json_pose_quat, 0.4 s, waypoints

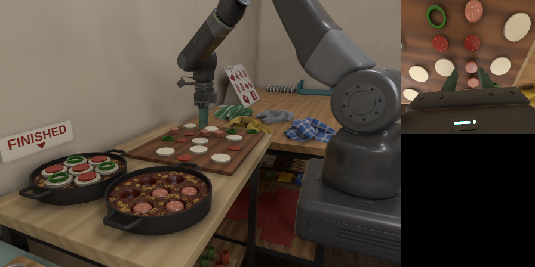R 544 -270 67, 0 0 -100, 22 -98 0, 49. Base. Camera 140 616 320, 41 -87 -29, -91 -42 -1
{"arm": {"position": [0.544, -0.270, 0.067], "rotation": [0.002, -0.994, -0.109, 0.000], "gripper": 0.049}, "base": [0.000, 0.000, 0.000]}

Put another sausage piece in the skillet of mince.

{"arm": {"position": [0.546, -0.281, 0.060], "rotation": [-0.001, -0.994, -0.108, -0.001]}}
